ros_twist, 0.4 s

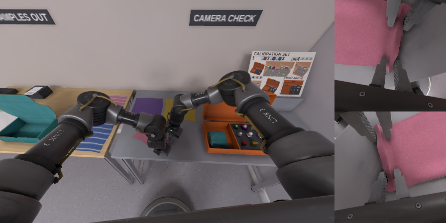R 494 -55 15, -16 19 -97, 61 79 6, 17. L 430 -7 15, 23 -10 -97, -61 -79 -6, 16. Base. Head -5 46. Camera 129 -8 660, 69 -6 -72, -9 -100 0

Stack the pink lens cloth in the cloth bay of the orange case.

right_twist: {linear: {x: 0.010, y: 0.010, z: 0.003}, angular: {x: 0.02, y: 0.00, z: 0.00}}
right_gripper: {position: 0.007}
left_twist: {linear: {x: 0.009, y: 0.010, z: -0.002}, angular: {x: 0.02, y: -0.01, z: 0.01}}
left_gripper: {position: 0.007}
cmd_vel: {linear: {x: 0.000, y: 0.000}, angular: {z: 0.000}}
head: {pan: 0.00, tilt: 0.00}
